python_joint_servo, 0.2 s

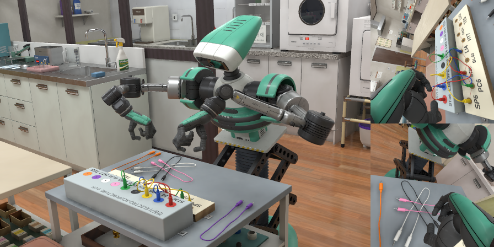R joints 113 54 -88 96 131 -98 -93, 471 -184 131, 2 2 -100, -75 66 0, 8, tips 17 30 107, 18 64 108, 6 43 75, -10 40 66, -21 39 59. L joints 92 56 -54 110 70 -72 -16, 616 188 200, 41 24 -88, -55 83 -3, 12, tips 18 -28 106, 17 -66 108, 6 -44 74, -10 -40 66, -21 -39 59. Torso joints 113. Base. Camera 1573 1043 676, -71 -64 -28, -66 75 -5
right.servo_j([1.977, 0.948, -1.532, 1.673, 2.284, -1.703, -1.624])
right.gripper.move(0.008)
right.move_thumb(0.017, 0.030, 0.107)
right.move_index(0.018, 0.064, 0.108)
right.move_middle(0.006, 0.043, 0.075)
right.move_ring(-0.010, 0.040, 0.066)
right.move_little(-0.021, 0.039, 0.059)
left.servo_j([1.614, 0.979, -0.939, 1.925, 1.216, -1.254, -0.272])
left.gripper.move(0.012)
left.move_thumb(0.018, -0.028, 0.106)
left.move_index(0.017, -0.066, 0.108)
left.move_middle(0.006, -0.044, 0.074)
left.move_ring(-0.010, -0.040, 0.066)
left.move_little(-0.021, -0.039, 0.059)
torso.move(0.113)
base.move(0.000, 0.000, 0.000)

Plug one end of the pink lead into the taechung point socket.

right.servo_j([2.002, 0.894, -1.637, 1.701, 2.266, -1.821, -1.613])
right.move_thumb(0.017, 0.030, 0.106)
right.move_ring(-0.010, 0.041, 0.065)
right.move_little(-0.021, 0.039, 0.060)
left.servo_j([1.628, 1.067, -0.871, 1.922, 1.389, -1.369, -0.158])
torso.move(0.112)
